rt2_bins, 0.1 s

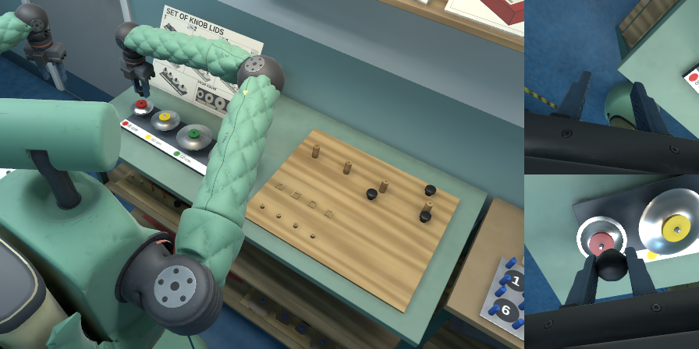R 601 433 136, 0 0 -100, 0 -100 0, 33. L 450 666 181, 0 0 -100, 48 -88 0, 48. Base. Camera -149 -531 1124, 54 34 -77, 57 -82 4

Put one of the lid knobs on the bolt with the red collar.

0 128 132 124 128 128 128 185 128 128 128 128 128 128 143 128 128 128
